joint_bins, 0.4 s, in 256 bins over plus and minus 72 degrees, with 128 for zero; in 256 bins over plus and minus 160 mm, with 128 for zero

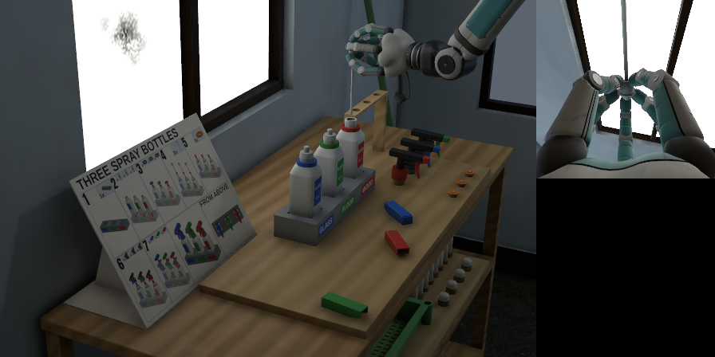R joints 13 14 133 0 -53 -36, 673 -136 375, 97 -22 -7, 18 56 81, 19, tips 0 -18 147, 20 -7 147, 9 13 145, -11 15 147, -15 -5 146. Torso joints 674. Base. Camera -51 1645 882, 43 -81 -40, -88 -47 1

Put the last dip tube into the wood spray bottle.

128 130 128 129 127 128 6 128 128 128 128 128 128 128 128 128 127 129 129 128 128 128 128 128 128 128
